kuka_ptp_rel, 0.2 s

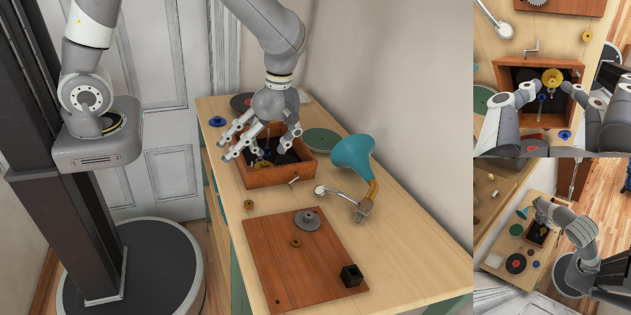R joints -10 19 -36 112 -4 63 129, 500 -171 104, -2 -1 -100, -100 -3 2, 36, tips 0 -33 177, 30 123 158, 0 27 178, -30 124 157. Torso joints 698. Base. Camera 282 -742 550, 17 77 -62, 98 -21 1

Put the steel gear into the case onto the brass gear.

PTP_REL {A1 4.58, A2 2.95, A3 -0.02, A4 -3.99, A5 1.45, A6 1.57, A7 -5.44}
GRIP(30.6)
SET_index({index_x 0.0, index_y 0.6, index_z -1.0})
SET_ring({ring_x 0.0, ring_y 1.2, ring_z -0.2})
